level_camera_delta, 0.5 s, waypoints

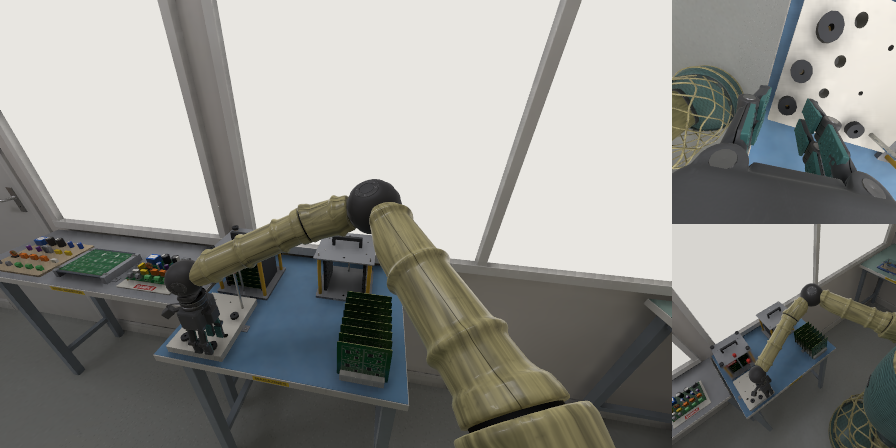R -364 635 470, 0 100 0, 15 0 99, 44. Base. Camera 1555, 0 48 88, 100 0 0

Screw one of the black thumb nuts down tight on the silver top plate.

R497517505 B500500500
